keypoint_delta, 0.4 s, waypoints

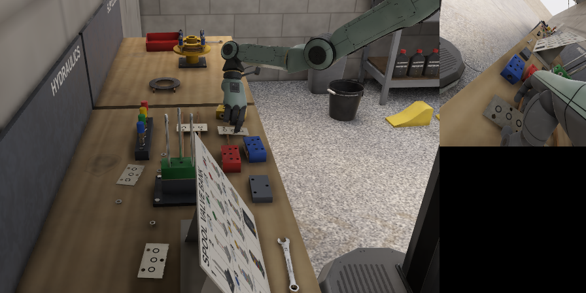R 57 705 1364, -11 99 0, 10 1 -99, 37, tips 20 17 138, 20 95 139, 8 52 90, -13 49 79. Base. Camera 733, 0 50 87, 100 -1 0

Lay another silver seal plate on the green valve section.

R497526500500499505500500496t500500500i500500500m500500501r500500500 B500500500
